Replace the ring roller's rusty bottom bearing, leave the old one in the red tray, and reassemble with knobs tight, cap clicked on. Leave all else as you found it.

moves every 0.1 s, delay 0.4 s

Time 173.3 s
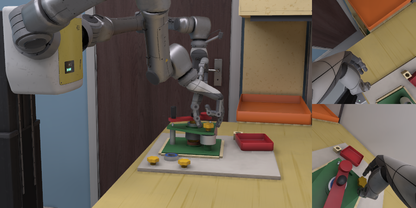C511 R540578581502600500600498501023t514523634i516577636m507547580r489543571e488469519 L541559670488570430488429431033t515474634i526424636m507425635r489457572e483498752

Rt501504500i500499499
R499499499500497500500t500502500i500495499e500505496
R499500500500481500500t500507498i501491497m500500498r500501498e492518474
R499499500500463500500t501510497i502487496m500500496r500500497
R498499498501449500500t501511497i502488497r500500497
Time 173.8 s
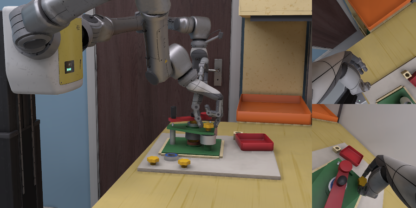C511 R540578581502600500600498500017t515526634i516571636m507547580r489543571e488469518 L541559670488570430488429431033t515474634i526424636m507425635r489457572e482498752

R498499499501442500500t501512497m500500497r500500497
R498499499501439500500t501512497m500500497r500500497
R499499499501438500500t501511498m500500497r500500497e509502511
R499499499501439500500t501511498m500500497r500501497
R499499499500439501500t501512497m500500497r500501497e523521523
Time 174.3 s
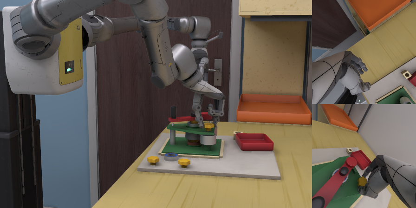C511 R540578581502600500584498554015t515527634i517570635m507547577r489543568e482474506 L541558669488570430488429430033t515474634i526424636m507425635r489457572e482498752

R499499499500439501500t501512497m500500497r500501497e526532526
R499499498499439501500t501512497m500500497e528535533
R500499498499439501500t501512498m500500497r500501498
R500499499499439501500t501512498m500501497e528530550
R500499500499439500500t501511498i502488497r500502499
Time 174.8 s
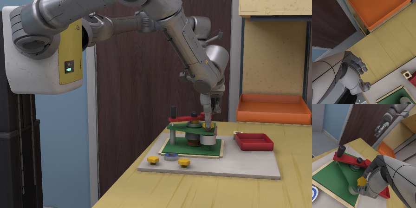C511 R539578581501600502490498599016t515526634i517568635m507548572r489544563e490480514 L541558670489570430488429430033t515474634i526424636m507425635r489457572e483498752

R500500500499439500500t501511498
R500499500498439500500t500511498
R499499500498439500500t500510498
R499500500498439500500t501510498
R500500500498438499500t501511497
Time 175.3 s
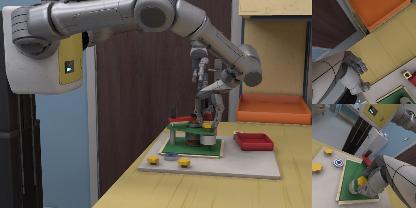C511 R539578580499600502407498537016t515528634i517570636m507549568r489546560e501491536 L541559670488570430488429430033t515474634i526424636m507425635r489457572e482498752

R500499501498438499500t501511498e498475530
R499499501499439499500t501511498
R499500500499439500500t501510498
R500500500499439500500t501511497e491469508
R500499501499439499500
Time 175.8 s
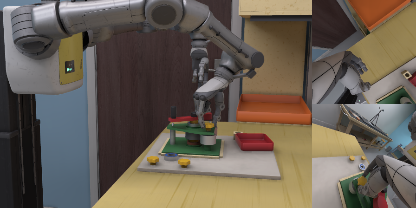C511 R540578580499600500425499434016t515528634i517570636m507549568r489547560e502484554 L541559670488570430488429431033t515474634i526424636m507425635r489457572e483498752

R499499501500438499500
R499500501500438500500
R499500500500439500500e487476482
R499499500500440500500
R498499500500441500500
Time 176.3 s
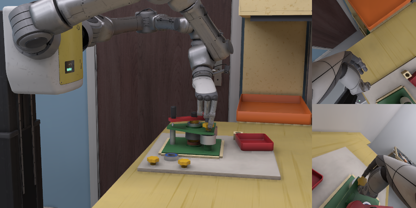C511 R540578580501600498525498403016t515528634i517570636m507549567r489547560e497467555 L541559670488570430488429431033t515474634i526424636m507425635r489457572e483498752

R498500500501445500500e489491467
R498500500501453500500
R497499499501472500500
R498500499
hold
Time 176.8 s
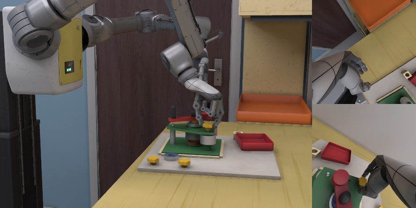C511 R540578581502600498597498477016t515527634i517569636m507549567r489547560e490457542 L541558670488570430488429431033t515474634i526424636m507425635r489457572e483498752

hold
Rt501508499i500491498
R499499499500502500500t500503499i500497499
R499499499500503500500t500499500i501500500
R498499499500503500500i501501500
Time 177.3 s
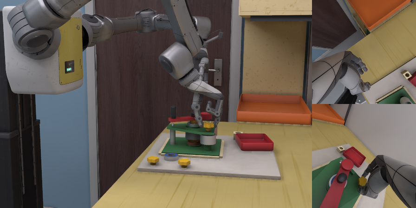C511 R540578581502600500599498511016t515527634i517569636m507549567r489547560e489456537 L541559670488570430488429431033t515474634i526424636m507425635r489457572e482498752

R498499499500503500500t500499500i500501500
R498498499500507499500i500501500
R498497500500522499500t500497500i500502500e505502516
R498497500500538500500t499494500i500508500m500499504r500499503
R499498501500550500500t499492500i499511499m500499506r500497506
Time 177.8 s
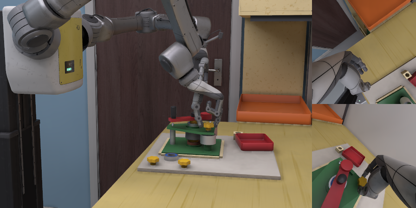C511 R540578581502600500600498507018t514525634i517571636m507549567r489547560e489456537 L541559670488570430488429431033t515474634i526424636m507425635r489457572e483498752

R500499500500557500500t499495500i499508499m500500506r500497507e515515535
R499500499500559500500t500498500m500500507r500498507
R499500499500560500500t500501500m500500506
R499500499500560500500m500499505r500500503
R499499499500559500500
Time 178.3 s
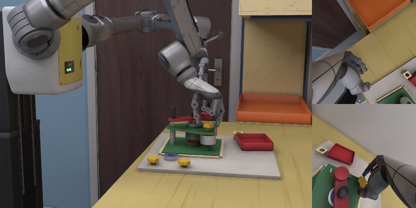C511 R540577581502600499587498451029t513519634i517581635m507547572r489544565e493459549 L541558670489570430488429431033t515474634i526424636m507425635r489457572e483498752

R499499499500559500500r500500501e512534509
R499500499500559500500
R499500499501560500500
R499500498501559500500
R499500498501559500500
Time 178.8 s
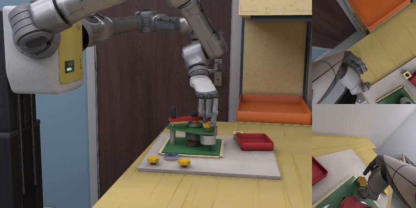C511 R540577580501600498499498400030t513519634i516583635m507547580r489543571e499473557 L541559670488570430488429430033t515474634i526424636m507425635r489457572e483498752

R498500498501559500500e504528479
R498499498501560500500
R498499498501560500500
R498499497501560499500
R498499497501559499500e488500452
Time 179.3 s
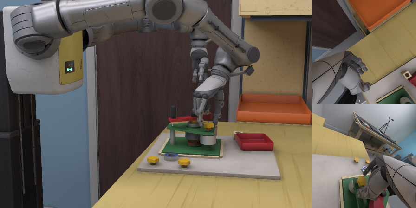C511 R540577581499600498412498453030t513519634i516583635m507547580r489543571e503488550 L541559670489570430488429431033t515474634i526424636m507425635r489457572e483498752

R498499498501560500500
R498499499502560500500
R498499500502561499500
R498499499501561499500e472483455
R499498499501560499500
